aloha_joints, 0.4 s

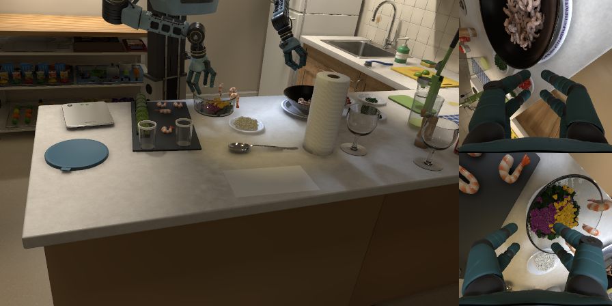R joints 50 62 -71 111 76 -72 -49, 415 -215 1032, 0 21 -98, -7 97 21, 53, tips 19 -35 131, 19 35 131, -19 35 131, -19 -35 131. L joints 70 70 -96 118 34 -59 77, 511 308 1073, 57 12 -81, -80 -13 -58, 15, tips 19 16 131, 19 -15 131, -19 -16 131, -19 15 131. Torso joints 913. Base. Camera 1549 -1264 1570, -59 65 -47, 71 70 9
[1.215, 1.227, -1.669, 2.055, 0.599, -1.036, 1.339, 0.13, 0.019, 0.016, 0.131, 0.019, -0.015, 0.131, -0.019, -0.016, 0.131, -0.019, 0.015, 0.131, 0.873, 1.080, -1.246, 1.934, 1.319, -1.249, -0.847, 0.48, 0.019, -0.035, 0.131, 0.019, 0.035, 0.131, -0.019, 0.035, 0.131, -0.019, -0.035, 0.131, 0.913, 0.000, 0.000, 0.000]

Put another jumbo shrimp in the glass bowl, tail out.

[1.215, 1.227, -1.669, 2.055, 0.600, -1.035, 1.339, 0.13, 0.019, 0.016, 0.131, 0.019, -0.016, 0.131, -0.019, -0.016, 0.131, -0.019, 0.016, 0.131, 0.758, 1.286, -1.270, 1.922, 1.209, -1.172, -0.640, 0.48, 0.019, -0.035, 0.131, 0.019, 0.035, 0.131, -0.019, 0.035, 0.131, -0.019, -0.035, 0.131, 0.913, 0.000, 0.000, 0.000]
